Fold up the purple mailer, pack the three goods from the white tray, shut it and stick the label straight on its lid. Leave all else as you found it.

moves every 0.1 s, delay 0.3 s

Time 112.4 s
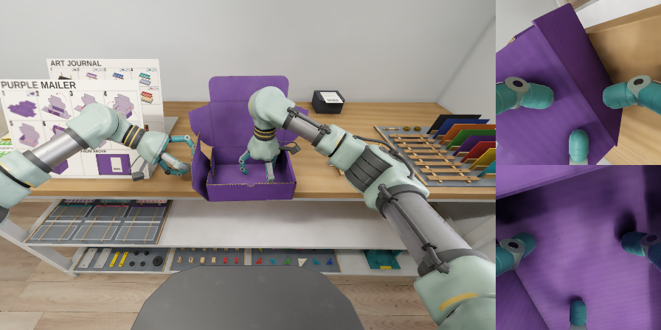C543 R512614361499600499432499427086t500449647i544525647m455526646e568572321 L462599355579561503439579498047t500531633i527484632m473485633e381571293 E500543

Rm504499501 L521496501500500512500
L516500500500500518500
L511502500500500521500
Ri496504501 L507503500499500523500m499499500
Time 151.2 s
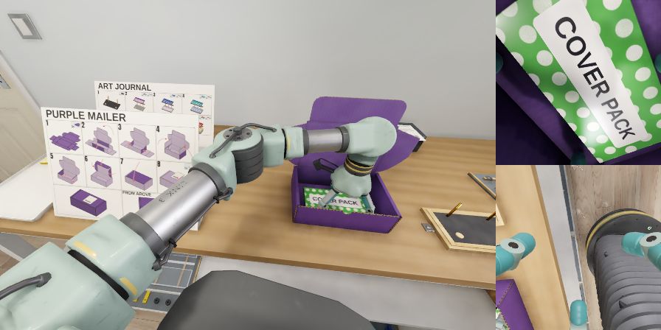C540 R616582276500600500430500428085t500449647i544525647m456526646e645546217 L566615337500600500514500599142t500580646i569461647m431460647e496558325 E516540

L487441493500499500500
L476449488
L461465481500498500500
L449480476499498500500
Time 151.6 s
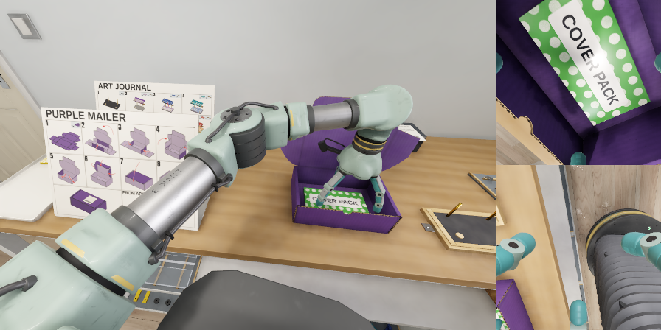C540 R616582276500600500430500428085t500449647i544525647m456526646e645546217 L565597338500600500514500599142t500580646i569461647m431460647e496546324 E516540

L442491472499497500500
L441494471499497500500
L441495470499497501500
L441495470499497501500
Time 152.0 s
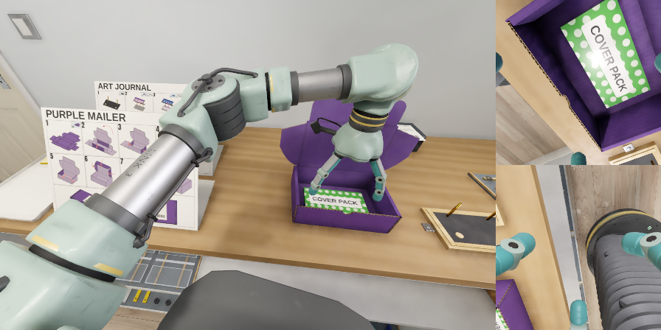C540 R616582276500600500430500428085t500449647i544525647m456526646e645546217 L554583332500600501512499599142t500580646i569460647m431460647e484534328 E516540

L441496470499497501500
L441496471499497500500
L441496472499497501500
L440496474499497501500
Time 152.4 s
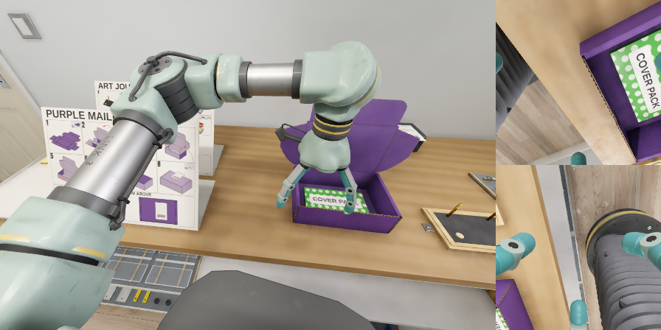C540 R616582276500600500430500428085t500449647i544525647m456526646e645547217 L531581320501600501508499600142t500580646i569460647m431460647e459528333 E516540

L439497480499497501500
L437498488499497500500
L436500494
L435501499499498500500
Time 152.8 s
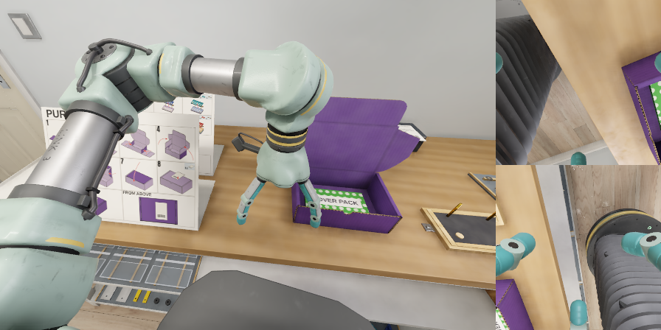C540 R616582276500600500430500428085t500449647i544525647m456526646e645547217 L510580311500600501504499600142t500580646i569460647m431460647e441524331 E516540

L435501500500498501500
L435501501500497501500
L435501501
L439501501500498501500
